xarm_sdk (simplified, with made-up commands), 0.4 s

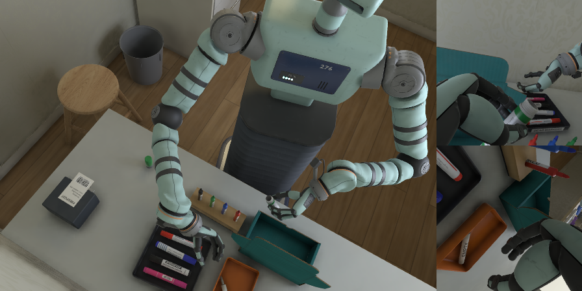R 584 -132 153, 78 38 -50, -60 68 -43, 32, tips 12 17 105, 18 61 106, 4 62 105. L 399 3 218, 0 -85 -53, -100 0 0, 16, tips 13 -24 105, 17 -52 106, 3 -53 105. Base. Camera 765 -156 1181, -46 -3 -89, -24 97 9
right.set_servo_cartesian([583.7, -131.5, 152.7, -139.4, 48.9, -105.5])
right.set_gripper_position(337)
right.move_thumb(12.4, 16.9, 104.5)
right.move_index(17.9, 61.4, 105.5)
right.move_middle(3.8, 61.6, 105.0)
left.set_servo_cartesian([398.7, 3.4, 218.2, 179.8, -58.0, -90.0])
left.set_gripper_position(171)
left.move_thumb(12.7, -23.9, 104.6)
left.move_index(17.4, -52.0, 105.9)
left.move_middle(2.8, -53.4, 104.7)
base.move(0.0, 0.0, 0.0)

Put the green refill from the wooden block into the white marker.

right.set_servo_cartesian([565.8, -156.4, 165.1, -159.3, 49.8, -133.4])
right.set_gripper_position(378)
right.move_thumb(12.4, 14.9, 104.5)
right.move_index(17.9, 63.4, 105.5)
right.move_middle(3.8, 63.6, 105.0)
left.set_servo_cartesian([398.6, 3.3, 218.2, 179.8, -57.9, -90.0])
left.set_gripper_position(10)
left.move_thumb(14.8, -41.9, 98.6)
left.move_index(17.2, -36.5, 100.2)
left.move_middle(3.1, -49.7, 103.2)
base.move(0.0, -0.1, 0.0)
